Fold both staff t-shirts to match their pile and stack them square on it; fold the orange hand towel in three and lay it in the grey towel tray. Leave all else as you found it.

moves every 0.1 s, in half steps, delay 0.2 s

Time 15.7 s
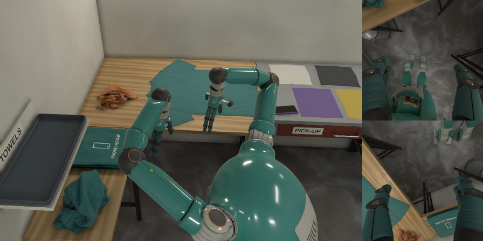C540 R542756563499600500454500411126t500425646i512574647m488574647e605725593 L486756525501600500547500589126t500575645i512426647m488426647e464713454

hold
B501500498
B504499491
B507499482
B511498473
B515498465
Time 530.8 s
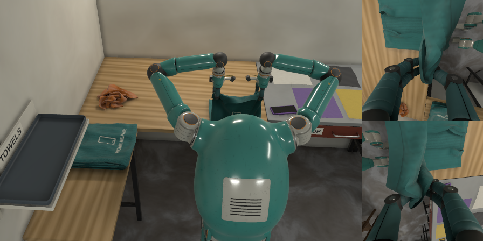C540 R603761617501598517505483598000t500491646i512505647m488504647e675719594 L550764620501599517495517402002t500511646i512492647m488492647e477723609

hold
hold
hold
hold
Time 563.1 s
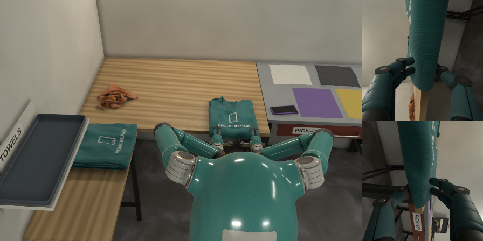C540 R601817610505521598500402521028t500475646i512520646m488521647e664769545 L553820613505520598499598480029t500525646i512478647m488478647e485772559

R498500499t500505500i500495500m500494500 Lt500495500i500506500m500505500
R498498499t500505500i500495500m500494500 L501500498t500495500i500506500m500506500
R499498497t500505500i500495500m500494500 L501498498t500495500i500507499m500506500
Rt500505500i500495500m500494500 Lt500495500i500507499m500506500
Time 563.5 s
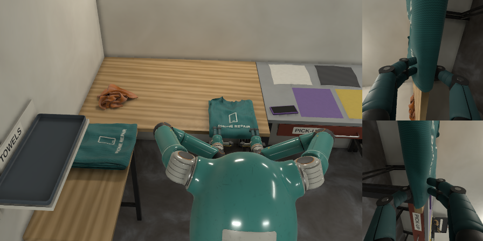C540 R601816609505521598500402521017t500481646i512515647m488515647e664769545 L553820613505520598499598480019t500519646i512484647m488483647e484772559

Rt500506500i500494500m500494500 L498500499t500495500i500508499m500507499
R498500499t500506500i500494500m500493500 L499500497t500494500i500507499m500507499
Rt500506499i500493499m500493499 Lt500494500i500508499m500507499
Rt500507499i500492499m500491499 Lt500494499i500509498m500507499
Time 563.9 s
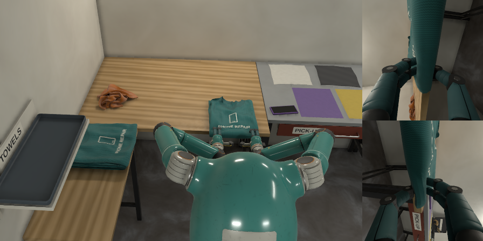C540 R601816609505520598500402520008t500486646i512511647m488511648e664769545 L553820612505520598499598480009t500514646i512487648m488488648e484772559

R500500500t500502499i500491499m500490498 Lt500498499i500504498m500508499
Rt500507497i500493497m500492497 Lt500493497i500509496m500508497
Rt500518492i500485493m500484492 Lt500483492i500516493m500515493
Rt500528486i500479488m500478488 Lt500474487i500523489m500521489
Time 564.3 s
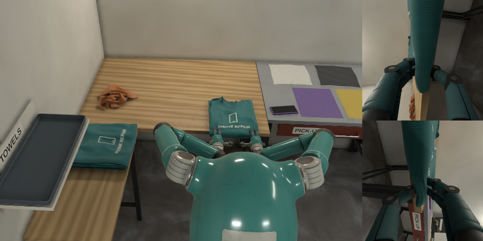C540 R601816609505520598500402520006t500485647i512508649m488508649e664769545 L553820612505520598499598480007t500513646i512488648m488489649e484772559

Rt500530484i500476487m500476487 Lt500473485i500525488m500523488
hold
hold
R502486501497502501500 L500486500497502501500e495480504
R502470501494502501500 L500470500494502501500e491468506
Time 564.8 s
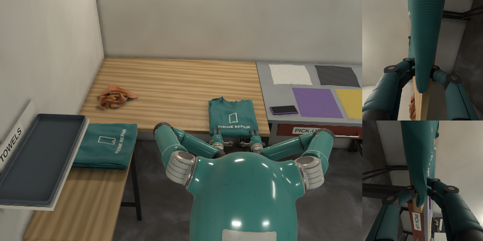C540 R601816609505520598500402520004t500487646i512508648m488508648e664769545 L553819612505520598499598480004t500510646i512488648m488489648e484772559

R501460503494500501500 L499460502493500500500e489466505
R501458503494500501500 L499458504493500500500e488466504
R501454506494500501500 L501454506493500500500e489464502
R500452507493500500500 L500452507493500500500e491462503
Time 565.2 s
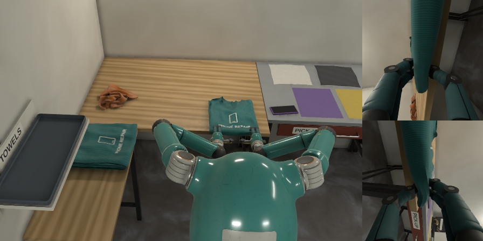C540 R602809609505524597501403524003t500487646i512508648m488508649e666763545 L553812612506525597498597476003t500510646i512489648m488489648e482765560

R501450510493500500500 L499450509493500500500e489460502
R500450512493500500500 L501448510493500500500e492462502
R501444513493500500500 L501444513493500500500e493458500
R501446513492502502500 L501444513492500502500e491460499
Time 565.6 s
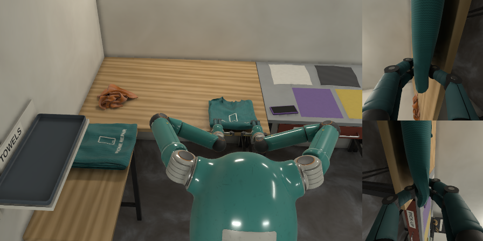C540 R602798611505529595501404529003t500487646i512508648m488508649e668755545 L553801614506530595498595470003t500510646i512489648m488489648e480757560

R501442513492502502500 L500440514492500502500e494456498
R501442513493500500500 L501440513493500500500e492456497
R503438514493500500500 L501438513493500500500e495456497
R503436514493500500500 L503438514493500500500e498456496
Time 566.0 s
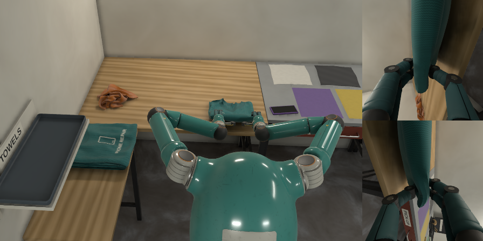C540 R602786614505535593502406535003t500487646i512508648m488508648e669745544 L553789617505535593498594465003t500510646i512489648m488489648e478747560

R505436515493500500500 L503436514493500500500
R505434515494500501500 L504432512493500500500
R504436512493500500500e501460491 L505434511493500500500
R506434509493500500500e502456489 L505430511494498501500
